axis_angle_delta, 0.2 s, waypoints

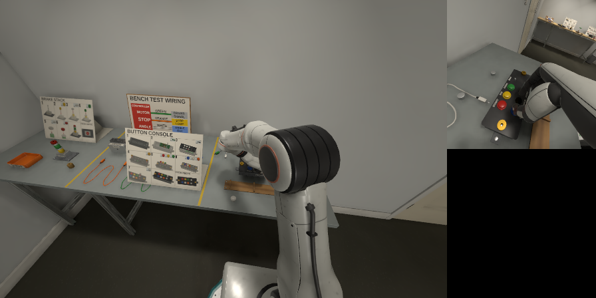R 645 79 936, 32 -3 -95, 0 -100 3, 15, tips 23 42 175, 21 95 178, 9 62 100, -14 59 92, -31 57 82. Base. Head 8 41. Camera 24 169 1579, 75 11 -66, 14 -99 0

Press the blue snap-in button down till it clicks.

position: -0.3 -0.1 -1.6; rotation: -0.79 0.49 -0.38 0.7; gripper: 1.8; thumb: -0.2 -0.3 0.1; index: 0.0 -0.1 0.0; middle: 0.0 0.0 0.3; ring: 0.0 0.0 0.1; little: 0.1 0.0 0.1
base: 0.0 0.0 0.0
head: -0.1 0.0
